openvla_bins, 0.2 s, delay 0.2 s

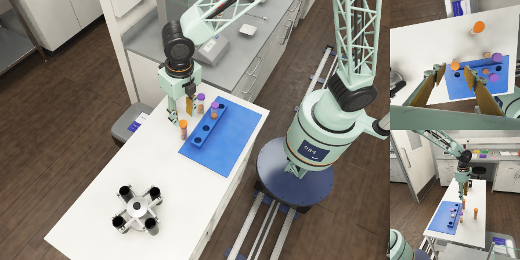R -47 -56 1024, 0 56 83, 74 -56 38, 62. Base. Camera 982, 0 -56 -83

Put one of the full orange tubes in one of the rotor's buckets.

128 134 137 128 128 128 90 128 128 128
